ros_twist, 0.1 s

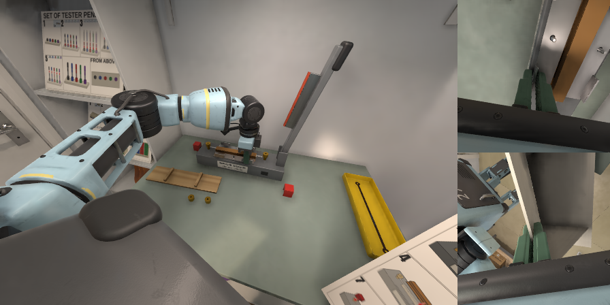R 353 -311 281, -41 28 -87, 72 -49 -50, 3. L 582 267 79, 1 -1 -100, 94 34 0, 8. Base. Head 37 39. Camera 173 51 485, 62 46 -63, 60 -80 0

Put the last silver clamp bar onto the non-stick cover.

right_twist: {linear: {x: 0.000, y: 0.000, z: 0.000}, angular: {x: 0.00, y: 0.00, z: 0.00}}
right_gripper: {position: 0.000}
left_twist: {linear: {x: 0.000, y: 0.000, z: 0.000}, angular: {x: 0.00, y: 0.00, z: 0.00}}
left_gripper: {position: 0.015}
cmd_vel: {linear: {x: 0.000, y: 0.000}, angular: {z: 0.00}}
head: {pan: 0.00, tilt: 0.00}
